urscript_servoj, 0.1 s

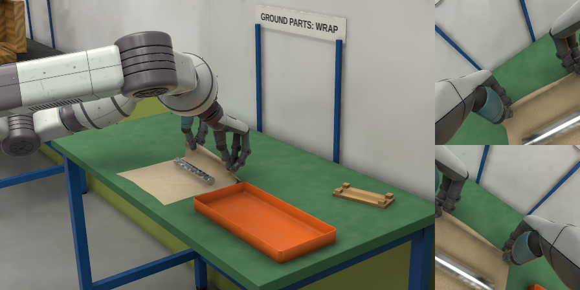R joints -45 138 56 91 62 -47 73, 885 -253 851, 0 0 -100, 99 -12 0, 0, tips 21 52 154, 29 67 156, 4 59 154. L joints 86 8 -43 77 21 -82 33, 916 -56 852, 0 -1 -100, -99 14 0, 0, tips 21 -47 154, 30 -62 155, 4 -57 153. Torso joints 378. Base. Camera -252 -1573 1536, 60 73 -34, 76 -65 -4
servoj([-0.7775, 2.4035, 0.9718, 1.5929, 1.0760, -0.8284, 1.2749]) # right
rq_move(255) # right
set_thumb([0.021, 0.052, 0.154]) # right
set_index([0.029, 0.067, 0.156]) # right
set_middle([0.004, 0.059, 0.154]) # right
servoj([1.4962, 0.1362, -0.7554, 1.3494, 0.3752, -1.4348, 0.5730]) # left
rq_move(255) # left
set_thumb([0.021, -0.047, 0.154]) # left
set_index([0.030, -0.062, 0.155]) # left
set_middle([0.004, -0.057, 0.153]) # left
set_torso([0.378])
set_base([0.000, 0.000, 0.0000])

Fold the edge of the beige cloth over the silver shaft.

servoj([-0.7674, 2.3865, 0.9668, 1.6372, 1.0404, -0.8415, 1.3117]) # right
set_thumb([0.026, 0.091, 0.135]) # right
set_index([0.029, 0.039, 0.143]) # right
set_middle([0.007, 0.048, 0.148]) # right
servoj([1.4770, 0.1504, -0.7548, 1.4004, 0.3672, -1.4509, 0.5867]) # left
set_thumb([0.026, -0.085, 0.136]) # left
set_index([0.028, -0.036, 0.142]) # left
set_middle([0.007, -0.049, 0.147]) # left
